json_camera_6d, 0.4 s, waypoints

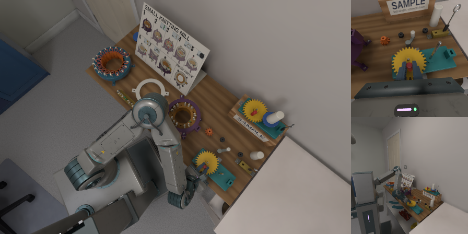R 138 238 834, 56 -28 78, 66 72 -21, 15. Base. Camera 937, -2 -27 -96
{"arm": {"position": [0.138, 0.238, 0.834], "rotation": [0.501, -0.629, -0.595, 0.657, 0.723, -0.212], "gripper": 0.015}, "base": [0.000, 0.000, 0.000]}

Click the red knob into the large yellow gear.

{"arm": {"position": [0.139, 0.240, 0.840], "rotation": [0.501, -0.629, -0.595, 0.657, 0.724, -0.211], "gripper": 0.000}, "base": [0.000, 0.000, 0.000]}
